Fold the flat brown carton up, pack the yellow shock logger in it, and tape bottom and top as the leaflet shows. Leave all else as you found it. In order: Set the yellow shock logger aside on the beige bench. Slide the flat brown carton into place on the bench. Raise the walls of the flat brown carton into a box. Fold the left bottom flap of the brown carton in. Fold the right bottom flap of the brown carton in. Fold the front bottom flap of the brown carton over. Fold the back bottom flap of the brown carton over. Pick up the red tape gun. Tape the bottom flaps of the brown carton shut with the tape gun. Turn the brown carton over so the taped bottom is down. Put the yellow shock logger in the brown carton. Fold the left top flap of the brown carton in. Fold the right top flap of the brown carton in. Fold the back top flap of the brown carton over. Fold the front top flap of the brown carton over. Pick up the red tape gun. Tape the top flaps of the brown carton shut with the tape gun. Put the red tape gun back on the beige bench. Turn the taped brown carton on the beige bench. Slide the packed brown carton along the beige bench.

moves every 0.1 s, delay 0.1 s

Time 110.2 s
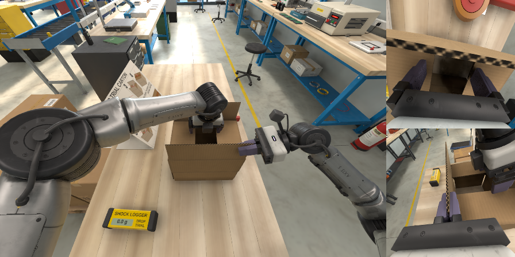C550 R532593305405533498498502600003e630615257 L509607337499597524600500503094e445547278 E488550

R498503511477499499500
R498504511476499499500
R498505510476499499500
R498505509477499499500 L499497499
R498504506485499499500 L498472501
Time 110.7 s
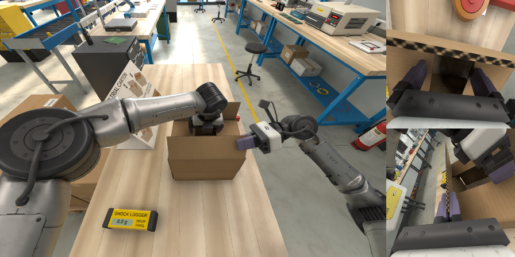C550 R532594310406529485498542591003e626614262 L509607337499597525600500503094e445547278 E488550

L497444504
L494436506
R500502500497500500500 L494445506500503499500
R500503503491500499500 L496464505502517498500
R500506506484500499500 L500481505505533496500
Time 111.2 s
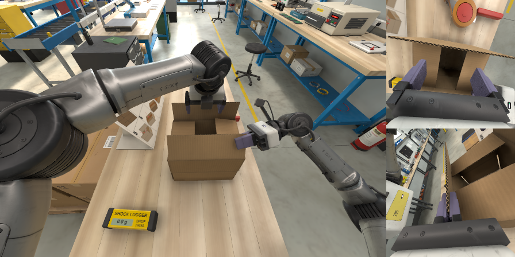C550 R532595312406528482498549587003e625615264 L507582339500597525600500501094e445537274 E488550

R499508507480500499500 L502493505506540495500
R499510506477500499500 L502498504506541494500
R499508505479500500500 L503500503506542494500
R499508505482500500500 L503500503506542494500
R499507504484500500500 L502500503506541494500
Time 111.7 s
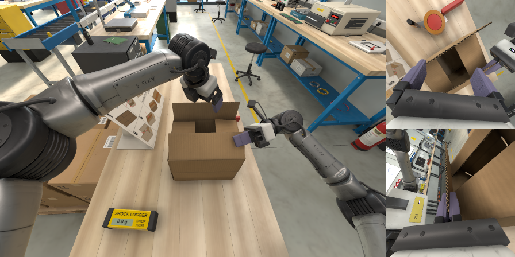C550 R532598315406521473498576565003e622615267 L508577342530592523571495430094e435543276 E488550

R499506503487500500500 L502500503506541494500
R500504502492500500500 L502500503506541495500
L502505502505538496500
L501528500503524501500
L501548497501509507500
